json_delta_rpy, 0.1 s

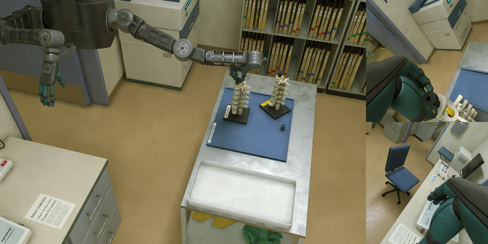R 591 72 589, 3 2 -100, 99 -12 3, 96, tips 15 -12 123, 21 106 124, 4 106 125, -13 107 122. L 78 835 287, 0 0 -100, 74 67 0, 24, tips 15 -27 124, 24 -67 126, 6 -65 126, -10 -40 66. Base. Camera 1668 710 1604, -68 -8 -72, -9 100 -2

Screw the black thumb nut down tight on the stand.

{"left": {"position": {"x": -0.2, "y": -0.9, "z": 0.1}, "rotation": {"roll": -0.1, "pitch": 0.0, "yaw": -5.6}, "grip": 0.10, "thumb": {"thumb_x": 0.1, "thumb_y": -5.5, "thumb_z": -0.9}, "index": {"index_x": 0.2, "index_y": 2.4, "index_z": -0.8}, "middle": {"middle_x": 0.0, "middle_y": 2.6, "middle_z": -1.7}}}
